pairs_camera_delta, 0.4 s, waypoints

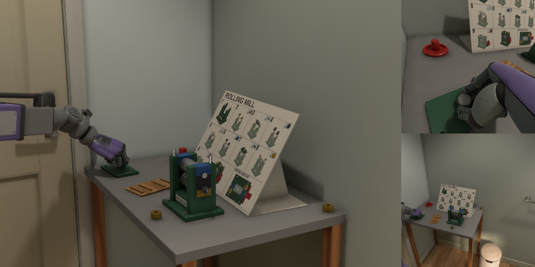R -264 97 1765, 15 72 68, 96 6 -27, 17, tips 15 29 122, 23 61 123, 6 60 123, -8 29 70, -16 30 60. Base. Camera 555, -1 -97 -25

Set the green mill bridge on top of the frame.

position x=+8 y=-31 z=-18 rotation rx=+0.2 ry=+0.5 rz=+0.2 grip=-15 thumb thumb_x=+3 thumb_y=+25 thumb_z=-10 index index_x=-2 index_y=-11 index_z=-3 middle middle_x=+0 middle_y=-12 middle_z=-5 ring ring_x=+0 ring_y=-1 ring_z=-6 little little_x=+1 little_y=+1 little_z=-3
